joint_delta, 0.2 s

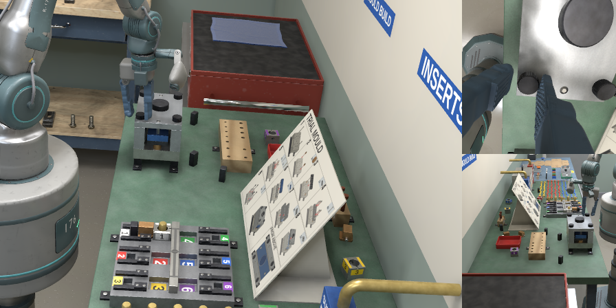R joints -61 17 130 -7 31 154, 242 345 158, 8 0 -100, 100 5 8, 32. Torso joints 276. Base. Camera 655 -1263 967, -9 87 -48, 98 16 11

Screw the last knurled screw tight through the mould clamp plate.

R503484490507525464500 B500500500
